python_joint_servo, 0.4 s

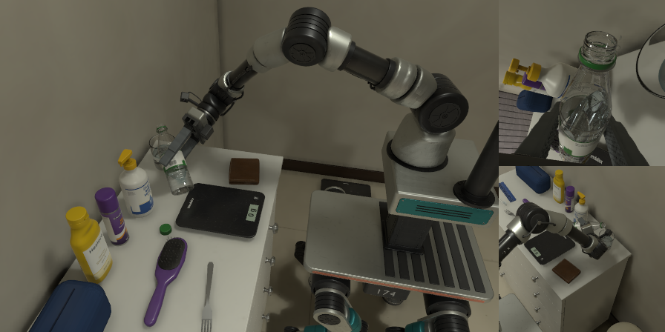R joints -10 60 -29 85 103 76 120, 685 134 101, 39 80 -45, 5 -51 -86, 58. Torso joints 195. Camera 311 866 772, 15 -75 -65, -98 -20 1
arm.servo_j([-0.181, 1.054, -0.503, 1.489, 1.794, 1.323, 2.096])
arm.gripper.move(0.058)
torso.move(0.195)

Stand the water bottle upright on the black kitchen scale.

arm.servo_j([-0.345, 0.879, -0.573, 1.737, 1.850, 1.151, 1.774])
arm.gripper.move(0.054)
